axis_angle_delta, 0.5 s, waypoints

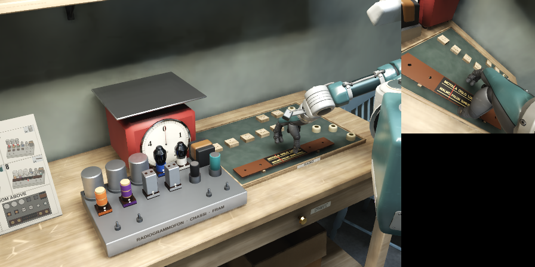R 312 -461 70, 0 0 -100, 72 -70 0, 66, tips 15 7 125, 24 87 125, 6 87 125, -10 40 66, -21 39 59. Base. Camera 233 736 779, 26 -83 -49, -96 -28 -3

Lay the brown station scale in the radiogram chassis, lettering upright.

position: 0.0 -0.3 -4.2; rotation: 0.11 -0.01 0.99 0.5; gripper: 6.6; thumb: 0.0 0.0 0.0; index: 0.0 0.0 0.0; middle: 0.0 0.0 0.0; ring: 0.0 0.0 -0.1; little: 0.0 0.0 0.0
base: 0.0 0.0 0.0
